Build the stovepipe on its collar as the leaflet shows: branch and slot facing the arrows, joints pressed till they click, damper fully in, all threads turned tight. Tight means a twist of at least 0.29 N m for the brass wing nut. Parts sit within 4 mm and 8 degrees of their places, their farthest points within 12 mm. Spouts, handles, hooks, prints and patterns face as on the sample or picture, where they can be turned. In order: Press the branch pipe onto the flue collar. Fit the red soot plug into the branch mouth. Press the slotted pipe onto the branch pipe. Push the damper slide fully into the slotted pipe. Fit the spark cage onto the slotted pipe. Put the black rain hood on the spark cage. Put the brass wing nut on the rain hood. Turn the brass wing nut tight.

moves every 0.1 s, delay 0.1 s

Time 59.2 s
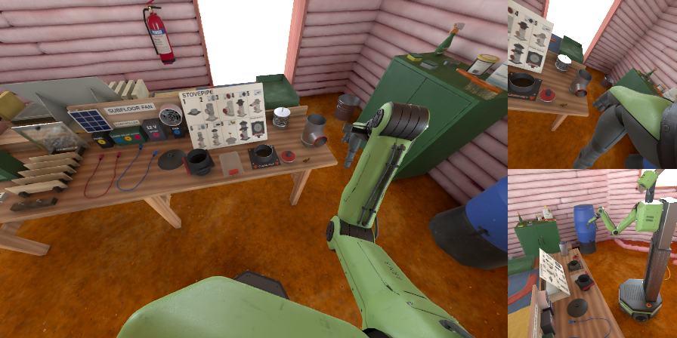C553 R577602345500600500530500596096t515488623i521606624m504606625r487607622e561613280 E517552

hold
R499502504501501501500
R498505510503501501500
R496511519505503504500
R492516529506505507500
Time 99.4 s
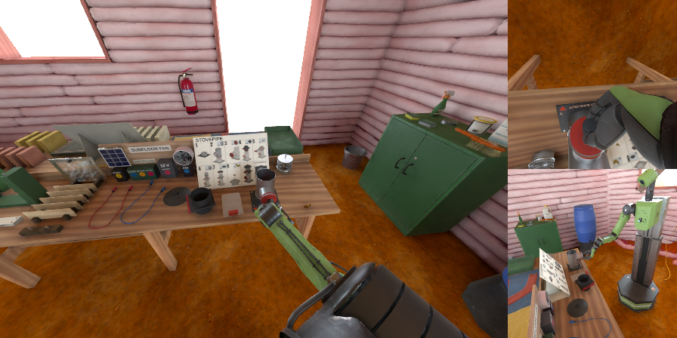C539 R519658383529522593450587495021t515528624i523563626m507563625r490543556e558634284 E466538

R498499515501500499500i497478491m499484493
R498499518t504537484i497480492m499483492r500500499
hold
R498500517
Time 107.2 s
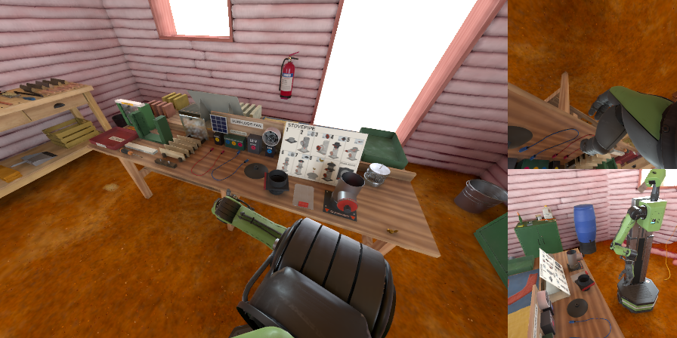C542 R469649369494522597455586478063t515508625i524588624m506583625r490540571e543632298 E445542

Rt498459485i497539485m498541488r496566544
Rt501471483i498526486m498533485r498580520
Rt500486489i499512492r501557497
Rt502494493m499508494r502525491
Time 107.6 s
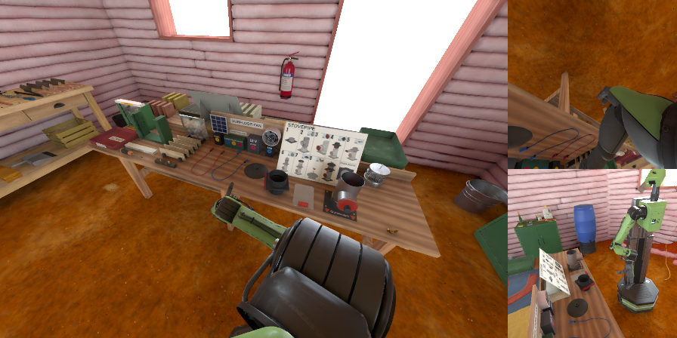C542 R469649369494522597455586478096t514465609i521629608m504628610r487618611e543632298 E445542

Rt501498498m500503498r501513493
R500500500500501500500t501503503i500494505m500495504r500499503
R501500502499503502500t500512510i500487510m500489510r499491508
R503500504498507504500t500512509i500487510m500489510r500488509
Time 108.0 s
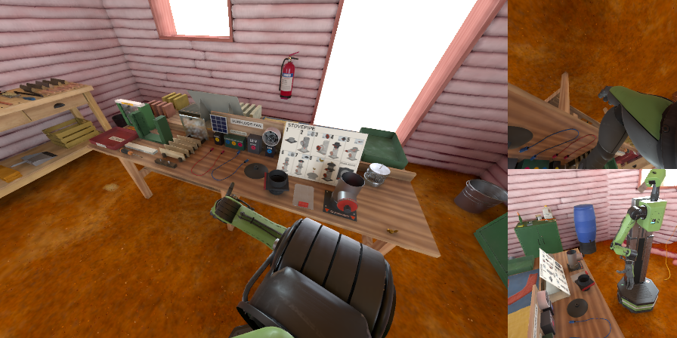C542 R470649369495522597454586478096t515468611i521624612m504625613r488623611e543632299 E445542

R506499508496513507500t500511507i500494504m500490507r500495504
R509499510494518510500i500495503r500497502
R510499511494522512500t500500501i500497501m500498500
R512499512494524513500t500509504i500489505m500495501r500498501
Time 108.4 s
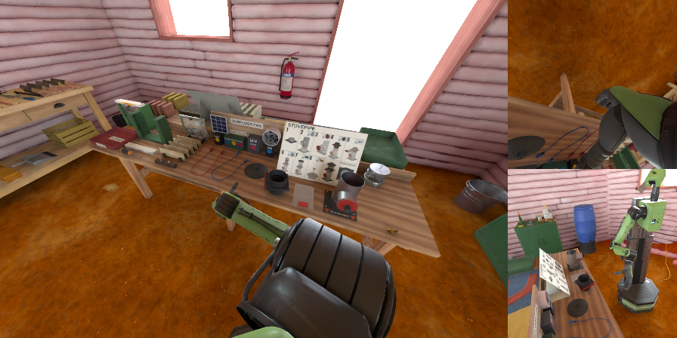C542 R474649373515530594438577485096t515478618i521615618m504615620r488616616e542630303 E445542

R512498513494525513500t500498499i500499501m500500501
R513499512495525513500t500501500i500503499m500501500
R512499512496525513500t500511503i500496501m500497501
R513500511496525513500t500499499i500501499m500501500
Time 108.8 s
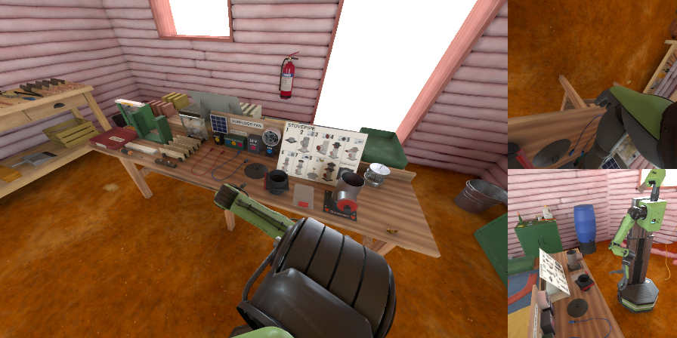C542 R480649378540542581423563506096t515483620i521612619m504614620r488615616e541628308 E445542

R513499510497526513500t500505501i500498501m500498501
R513499510498526513500t500493497i500504499m500502500
R513499510499525513500
R513499511499526513500
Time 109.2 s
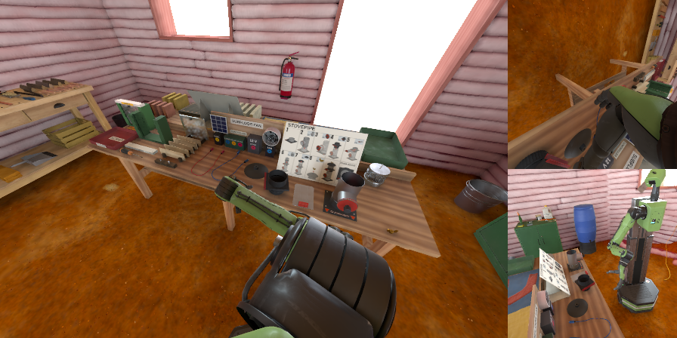C542 R487650382558555561419548534096t515481619i521613619m504614621r488615616e540625313 E445542

R513498511500526513500i500501500
R513498510500526512500
R513498510501526512500
R512498510502526512500
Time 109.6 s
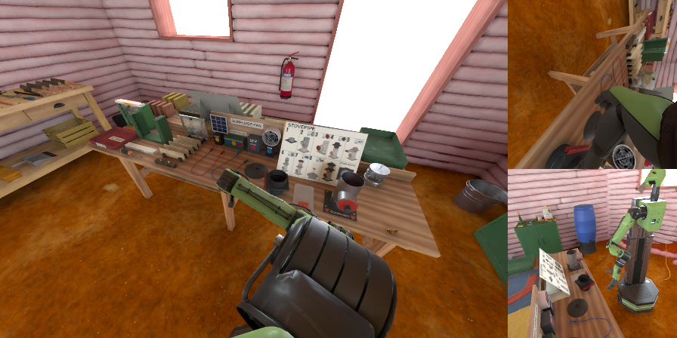C542 R492649385566566536431534563096t515480618i521614619m504615621r488615616e539622318 E445542

R513498510503526512500
R513498510504526512500
R513497510504526512500
R513497510505525511500
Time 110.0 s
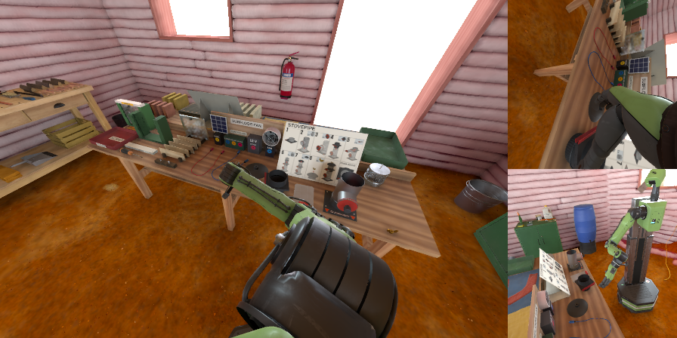C542 R497649389563577515455520587096t515480618i521614619m504615621r488615616e539618321 E445542

R513497510505525511500
R513497510506526511500
R513497510507526511500
R513497510508525511500
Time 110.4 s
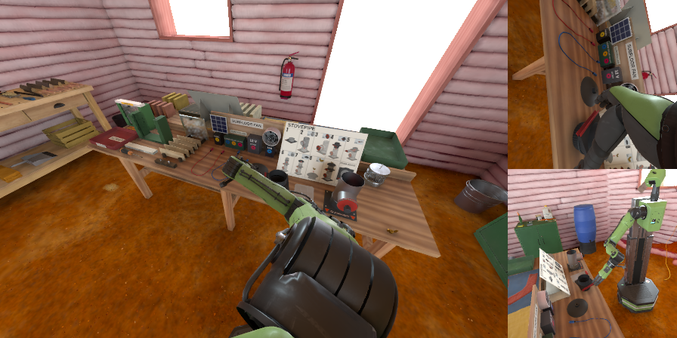C542 R502648392552585500489507599096t515480618i521614619m504615621r488615616e539615325 E445542

R513496510508525510500
R514496511508526510500
R514497510509526510500
R514497510510525509500
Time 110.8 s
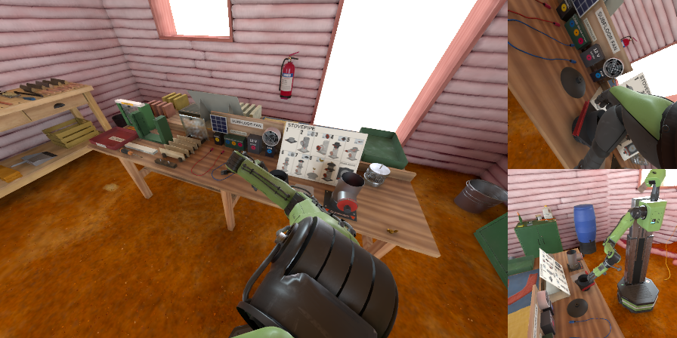C542 R507648396539592494522497598096t515480618i521614619m504615621r488615616e539613327 E445542

R514496510510525509500
R514496509511525509500
R514496509512525508500
R515496509512525508500
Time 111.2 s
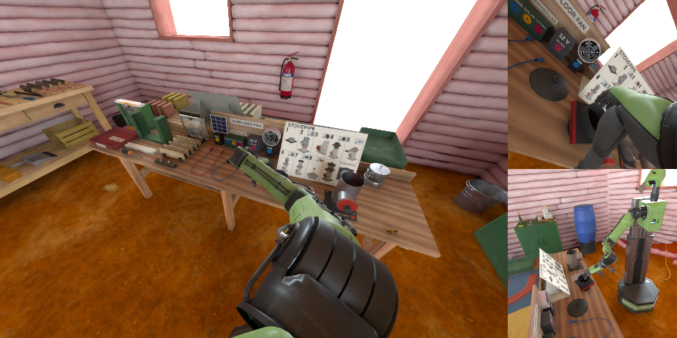C542 R513646401523597498560488579096t515480618i521614619m504615621r488615616e539610329 E445542

R515496509512525508500
R515496508512524507500
R515496507513524507500
R515496506513525507500
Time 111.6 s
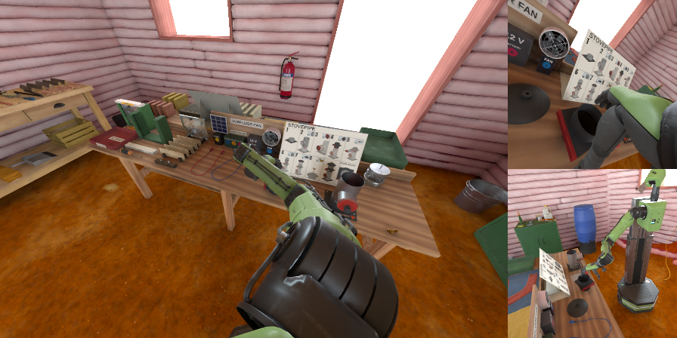C542 R518645405514599507583485554096t515480618i521614619m504615621r488615616e539608331 E445542

R515497505514525506500
R515497505514524506500
R515497505514524506500
R514496504515524505500
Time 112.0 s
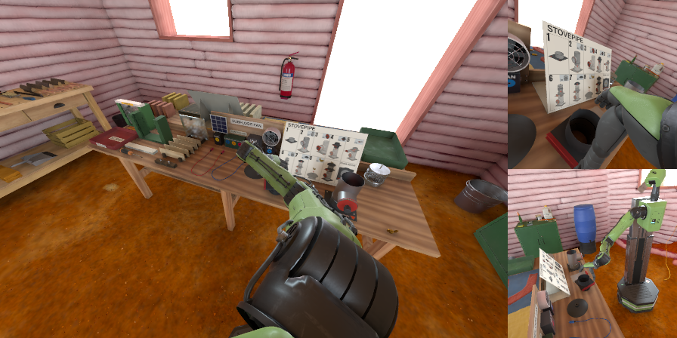C542 R525644408510596525598487512096t515480618i521614619m504615621r488615616e538606333 E445542

R514497503515524505500
R513497502515524504500
R512498501514522504500
R510498500513519503500
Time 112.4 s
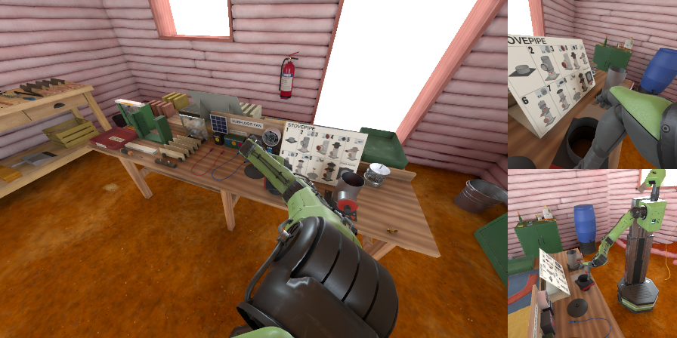C542 R530642410515590541597495476096t515480618i521614619m504615621r488615616e537605334 E445542

R507499499509514502500
R505499499506508501500
R502500499503504500500
hold
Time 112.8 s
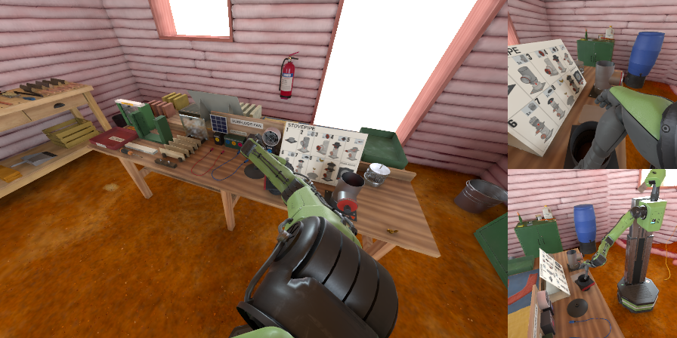C542 R533642410519586548593500462096t515480618i521614619m504615621r488615616e537605334 E445542

hold
R500499500
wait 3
R499499500
hold
hold
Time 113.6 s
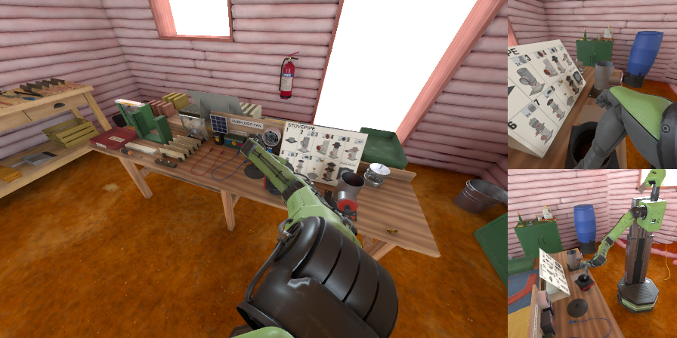C542 R533641410519586548593500462096t515480618i521614619m504615621r488615616e537605334 E445542

R500501500
R500504500500499500500
R500509500500498500500
R500516500499496500500
R500522500499494500500
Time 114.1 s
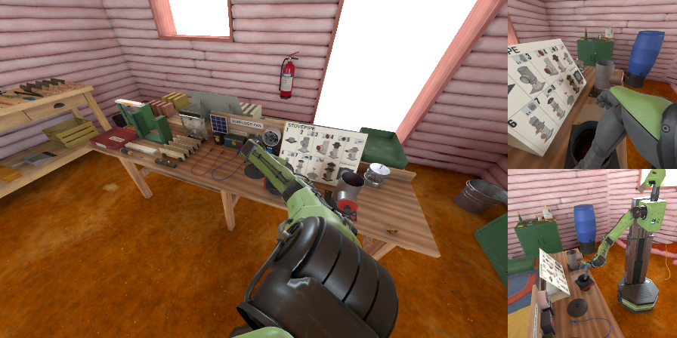C542 R533643410519586548593500463096t515480618i521614619m504615621r488615616e537605334 E445542

R500524500500493500500
R500523499500493500500
R500519499500494500500
R500515500500494500500
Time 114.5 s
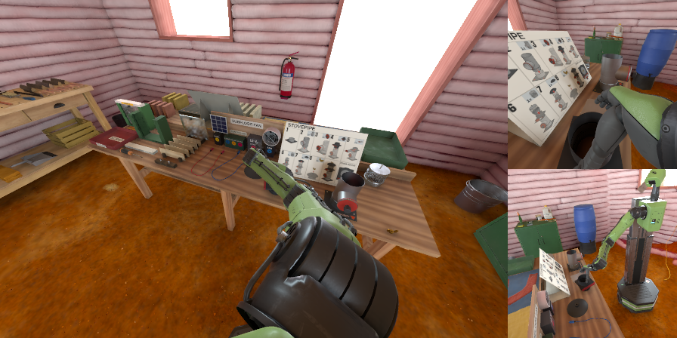C542 R533654410514586549596500473096t515480618i521614619m504615621r488615616e539609330 E445542

R500510500500496500500
R500506500500497500500
R499503500
hold
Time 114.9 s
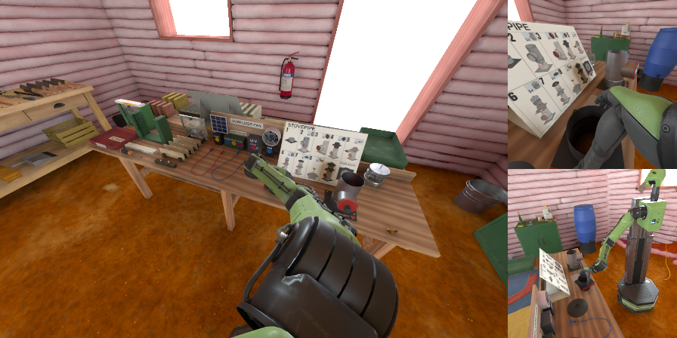C542 R533658410511586550598500479096t515480618i521614619m504615621r488615616e540610329 E445542

hold
hold
Rt500504503i500494503m500495503r500496503
hold
Ri500495503m500495503r500495503
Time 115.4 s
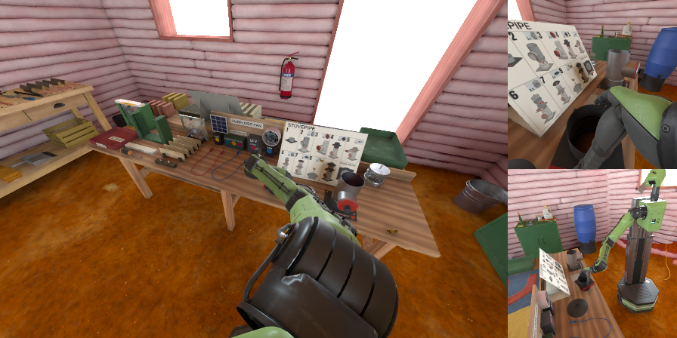C542 R532658410511586550598500479096t515482620i521610622m504611623r488613619e540611329 E445542

Rt500505502i500496502m500495502r500494503
Rt500504502i500496502m500495501r500494502
Rt500504502i500496502m500495501r500495501
Ri500501500m500496501r500496500
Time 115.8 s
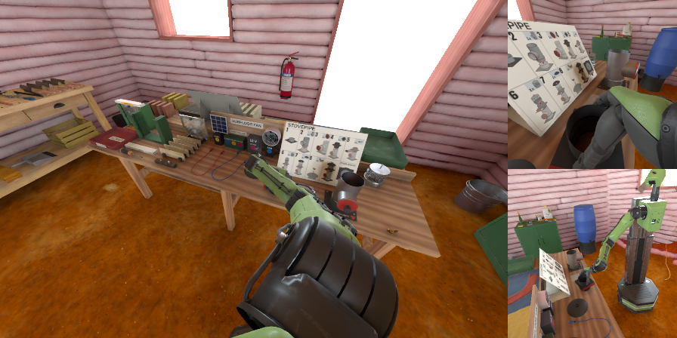C542 R532658410511586550598500479096t515486622i521607624m504606625r488606621e540611329 E445542

R500500500t500504502m500494501r500494500
Rt500499500m500495500r500494500
Rt500501500i500499500m500501500r500497500
Rt500519504i500488503m500496500
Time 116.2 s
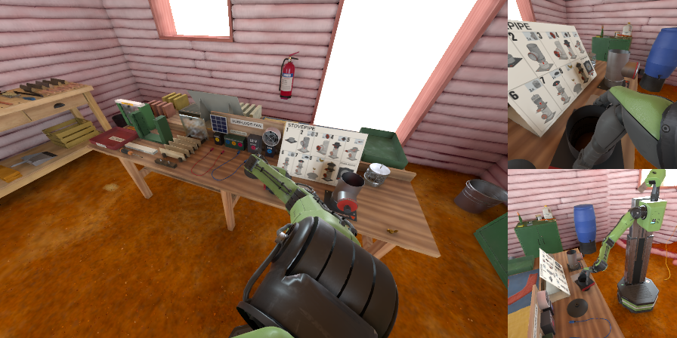C542 R533658410511586550598500479096t515486622i521608623m504602625r488599621e540610329 E445542

Rt501538504i499478505m500490501
Rt502551501i499472505m500483501
Rt501548500i499472504m500483500
Rt501550499i499466504m500477499r500491501
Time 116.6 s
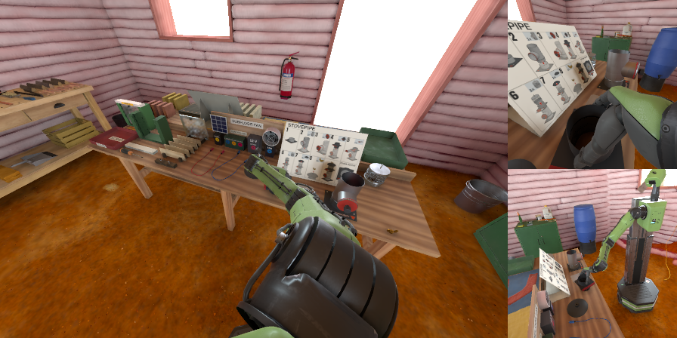C542 R533658410511586550598500479095t515494624i521605624m504603626r488600621e540610329 E445542

Ri499465504
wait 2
R500496501500501500500
R500489501500503500500
R499477501501504499500
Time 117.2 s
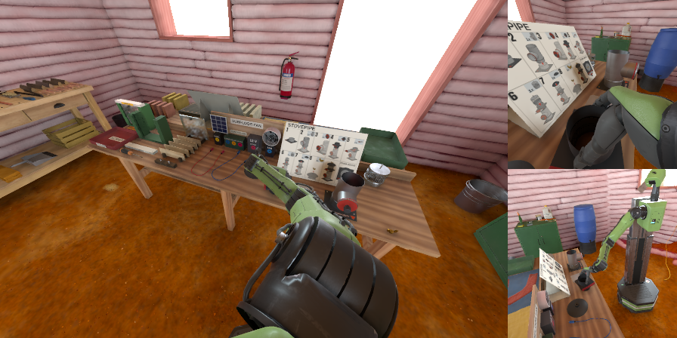C542 R533657410512586549597499477095t515492624i521604625m503602625r487598621e540610329 E445542

R498469500501504499500
R498470498500504499500
R499479498500503499500
R500489500
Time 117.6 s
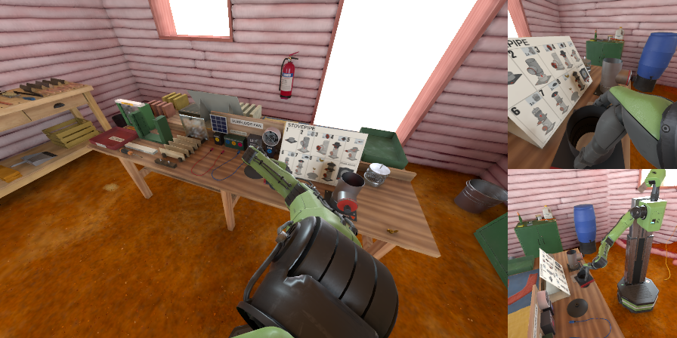C542 R533646410516586549596498472095t515492624i521604625m503602626r487598621e539607332 E445542

R500495500
hold
hold
hold
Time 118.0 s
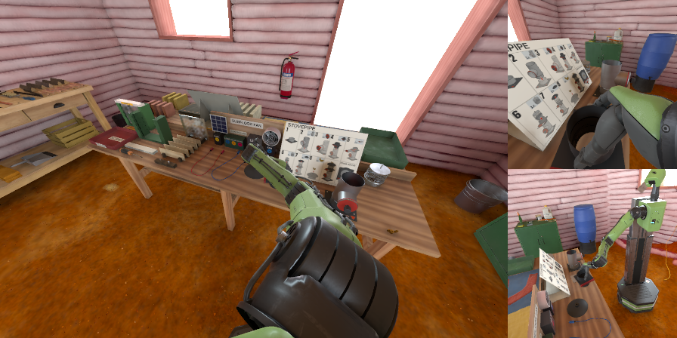C542 R533645410517586549596498472095t515492624i521604625m503601626r487598621e540607332 E445542

hold
R499499499t500551499i499468503m501478499r501492501
hold
R499498498
hold
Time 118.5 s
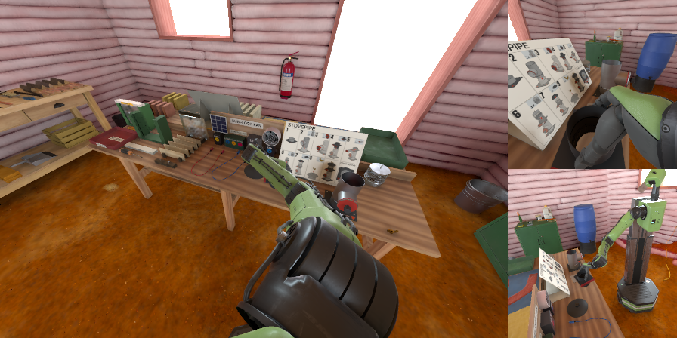C542 R533646410517586549596498472095t513492624i521603625m504601626r487598622e540607332 E445542

hold
R493494501499498501500
R486489502498496502500
R475483504498492504500t503551499i499470503
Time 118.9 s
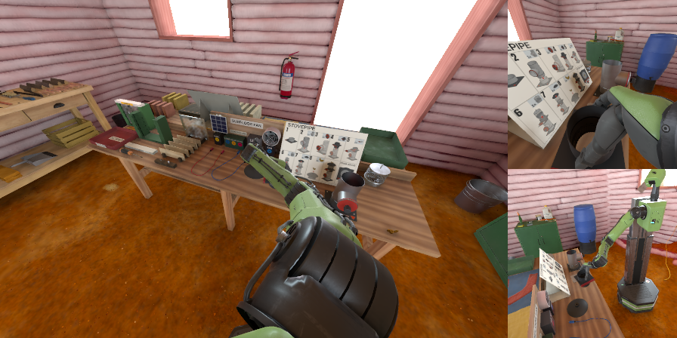C542 R530644410514587548597499474095t513492624i521603625m504601626r487598622e538606332 E445542

R466478506497488505500
R459472506496485506500
R455469506496483506500
R454468505497482506500
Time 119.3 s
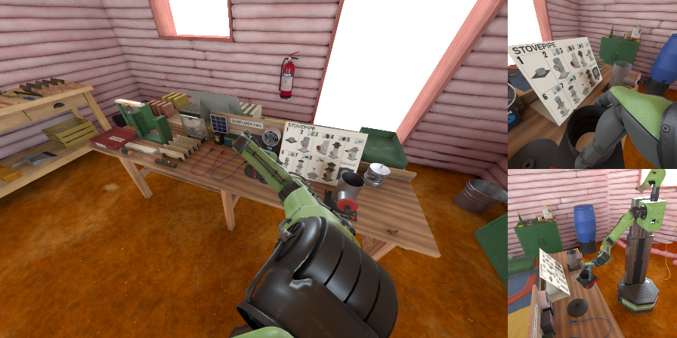C542 R513634413498589545600505495095t513492624i520603625m504601626r487598622e532605335 E445542

R455468503497482506500
R455467502498482505500
R455466501499482505500
R456465500500481505500
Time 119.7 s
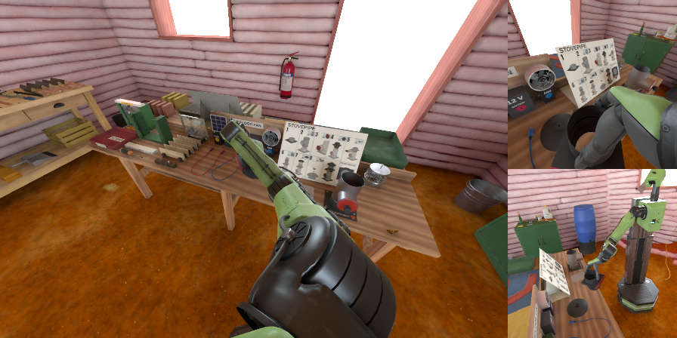C542 R494621414480590539597513521095t514492624i520603625m504601626r487598622e523602337 E445542

R456465499500481505500
R459467498500482504500
R464470497501484503500
R474477497501489503500t503551499
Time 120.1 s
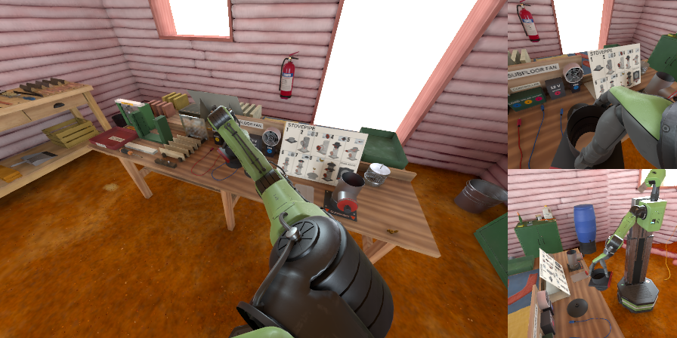C542 R477608413466589532588518545095t514492624i520603625m504601626r487598622e514599339 E445542

R483484498501493502500
R492491499
hold
R499497499500500500500
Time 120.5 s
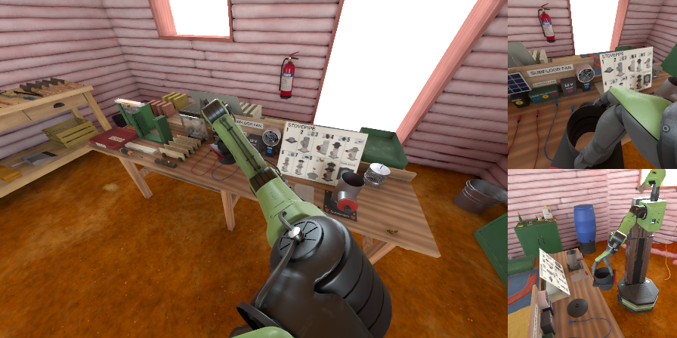C542 R472605413462588530584519551095t514492624i520603625m504601626r487598622e511598339 E445542

hold
B499500501
R500498499500500500500 B495500506
B486500517
B475499530
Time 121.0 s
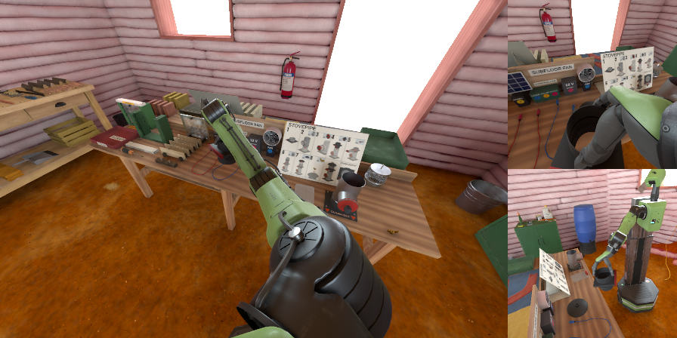C542 R472605413463588530584519551095t514492624i520603625m504601626r487598622e512598338 E445542

R500495496 B464499542
R500495495 B455498551
B447497560
R500497498 B440496569
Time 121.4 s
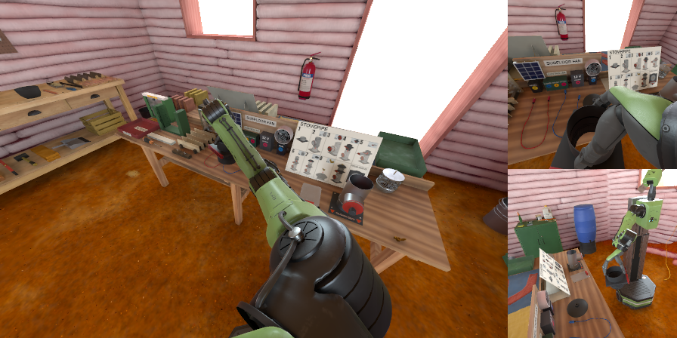C542 R472605413462588530584519551095t514492624i520603625m504601626r487598622e511598339 E445542

B436496573
R500497498 B432495576
R500497498500500500500t503550500 B431495578
B431495578
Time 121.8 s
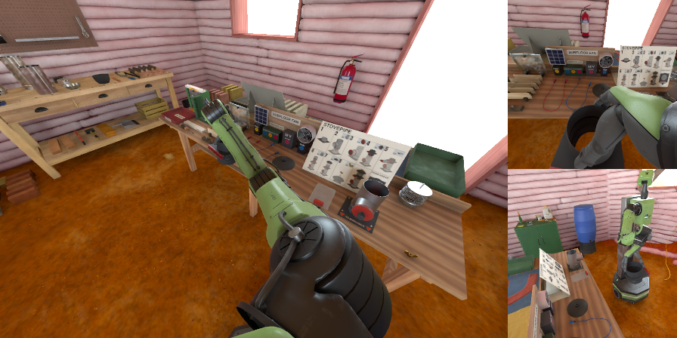C542 R471605413462588530584519551095t514492624i520603625m504601626r487598622e511598339 E445542

B433495576
B437495572
B442496566
R500497500 B449497556
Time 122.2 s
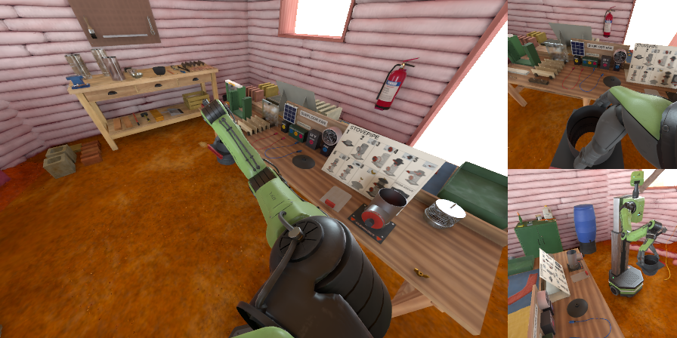C542 R471605413462588530584519551095t515491624i520602625m504601626r487597622e510598339 E445542

R500498501500500500500 B457498548
R500498501 B466498539
B476499528
R499499500 B486499514
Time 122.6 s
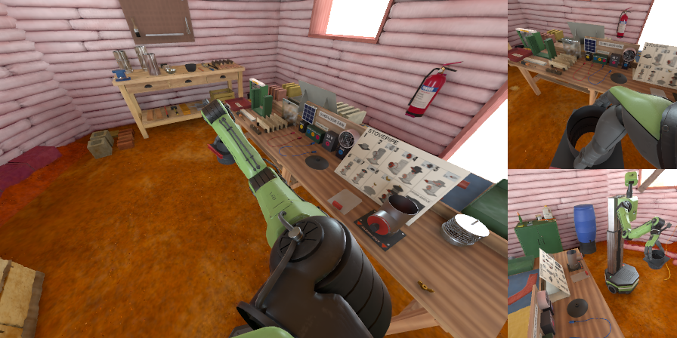C542 R471604413462588530584519551095t515491624i520602625m504601626r487597622e510598339 E445542

B495499502
R501498501 B499499494
R500498500 B498499485
B495499476
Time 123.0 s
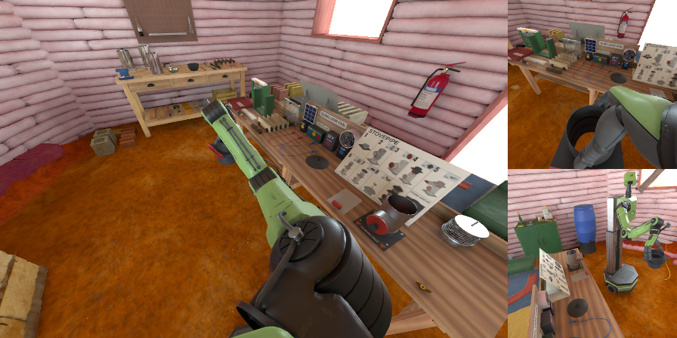C542 R472605413463588530584518551095t515491624i520602625m504601626r487597622e512598339 E445542

R502496498t501550500i500471503 B492499466
B490500457
R502497499 B488500448
B487500441
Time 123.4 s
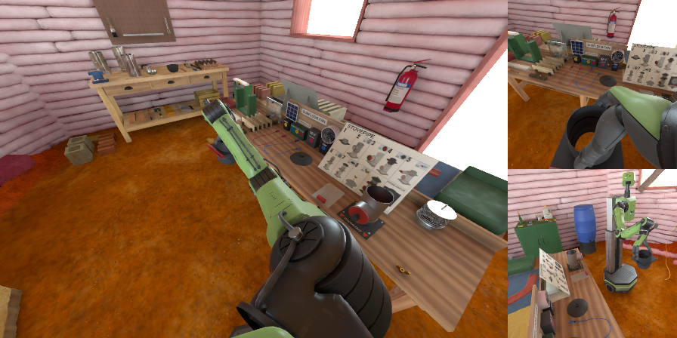C542 R472605413463588530584518551095t514491624i521602625m504601626r487597622e511598339 E445542

R501497498500501500500 B486500434
B485500427
R501497499 B483500422
R501497499 B482501417
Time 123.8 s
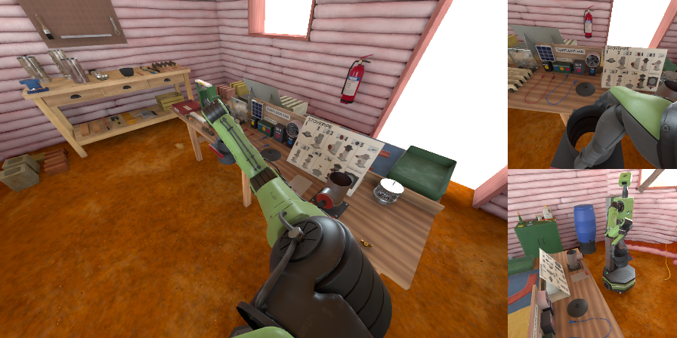C542 R473605413463588530584519550095t514491624i521602625m504601626r487597622e511598339 E445542

B482501413
B481501411
B481501411
R500497498 B481501410
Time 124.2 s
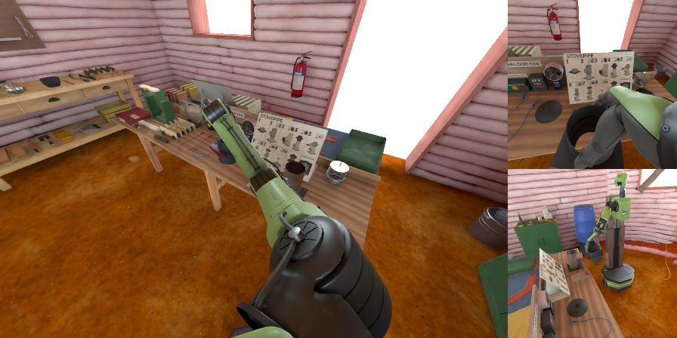C542 R472605413463588530584519550095t514491624i521602625m504601626r487597622e511598339 E445542

B481501410
B481501413
B482501416
B483501420
